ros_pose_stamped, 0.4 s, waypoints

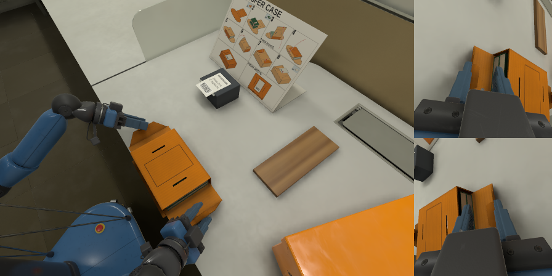R 502 -203 816, 73 37 -58, 2 -85 -52, 37. L 497 164 816, 74 -35 -58, 0 -85 52, 37. Base. Camera 456 -336 1416, 27 46 -85, 83 -55 -3
right_pose: {position: {x: 0.5018, y: -0.2032, z: 0.8165}, orientation: {x: -0.883, y: 0.099, z: -0.383, w: 0.253}}
right_gripper: {position: 0.0366}
left_pose: {position: {x: 0.4967, y: 0.1642, z: 0.8164}, orientation: {x: 0.881, y: 0.112, z: 0.388, w: 0.247}}
left_gripper: {position: 0.0369}
base: {forward: 0.0000, left: 0.0000, turn_left: 0.000}

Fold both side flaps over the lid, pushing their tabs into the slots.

right_pose: {position: {x: 0.5044, y: -0.2179, z: 0.8082}, orientation: {x: -0.895, y: 0.090, z: -0.368, w: 0.234}}
left_pose: {position: {x: 0.4980, y: 0.1782, z: 0.8080}, orientation: {x: 0.893, y: 0.103, z: 0.374, w: 0.229}}
base: {forward: -0.0001, left: 0.0000, turn_left: 0.000}
